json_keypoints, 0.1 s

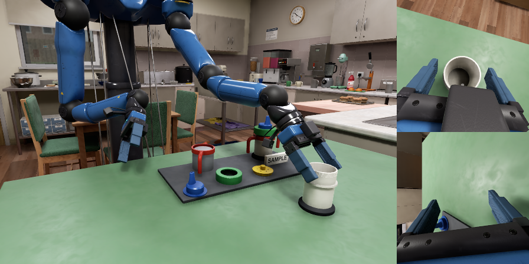R 433 -146 87, 69 -41 -60, -71 -19 -68, 94. L 844 192 97, 72 2 -70, 2 -100 0, 94. Camera 1127 -340 326, -81 52 -25, 54 84 1
{"right": {"points": [350.4, -97.4, 158.9, 473.3, -135.5, 125.6, 392.7, -156.7, 47.8]}, "left": {"points": [758.1, 189.6, 180.9, 845.6, 134.6, 97.3, 842.8, 248.6, 97.2]}}

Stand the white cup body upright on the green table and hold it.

{"right": {"points": [350.8, -97.4, 158.6, 473.6, -135.5, 125.3, 393.0, -156.8, 47.5]}, "left": {"points": [758.5, 188.8, 179.6, 845.4, 153.1, 95.6, 843.5, 230.0, 96.2]}}
